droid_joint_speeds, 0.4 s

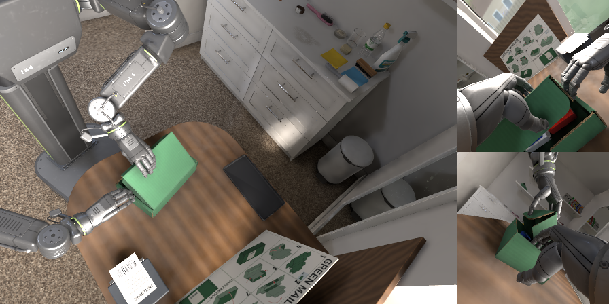R joints 33 45 -43 79 129 -59 -89, 511 -151 57, 11 59 -80, 13 79 60, 60, tips 13 2 104, 17 75 105, 3 76 105, -11 76 102, -23 77 91. L joints 102 8 -119 109 37 -73 115, 507 -56 135, 27 -3 -96, -96 11 -27, 55, tips 13 -4 104, 17 -72 105, 3 -72 105, -10 -69 102, -23 -70 92. Torso joints 732. Base. Camera 787 -272 888, -11 51 -86, 81 55 22

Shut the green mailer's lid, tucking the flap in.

[-0.01, -0.01, 0.00, -0.02, 0.00, 0.00, -0.02, 0.43, 0.000, 0.000, 0.000, 0.000, 0.000, 0.000, 0.003, 0.001, 0.002, 0.000, 0.000, 0.000, 0.000, 0.000, 0.000, -0.13, -0.15, -0.25, 0.04, -0.42, -0.25, 0.37, 0.52, 0.000, -0.003, 0.000, 0.000, 0.002, 0.000, 0.000, 0.000, 0.000, 0.000, 0.000, 0.000, 0.000, 0.000, 0.000, 0.008, 0.000, 0.000, 0.000]
